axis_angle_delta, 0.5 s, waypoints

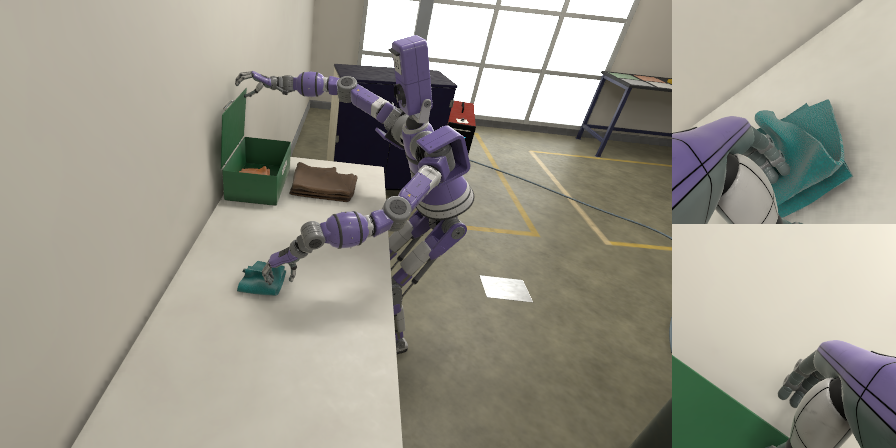R 695 -578 409, 83 1 -56, 56 1 83, 50, tips 15 15 124, 21 79 125, 4 79 125, -12 80 122. L 679 344 36, -3 1 -100, -94 33 4, 50, tips 15 -14 124, 21 -80 125, 4 -80 125, -12 -80 121. Base. Camera 903 1436 991, -29 -79 -54, -95 29 9

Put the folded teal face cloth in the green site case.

right position: 0.0 0.0 0.0; gripper: 4.9; thumb: 0.0 0.0 0.0; index: 0.0 0.0 0.0; middle: 0.0 0.0 0.0; ring: 0.0 0.0 0.0
left position: 0.0 0.0 -0.4; gripper: 5.0; thumb: 0.0 0.1 0.0; index: 0.0 0.0 0.0; middle: 0.0 0.0 0.0; ring: 0.0 0.0 0.0
base: 0.0 0.0 0.0
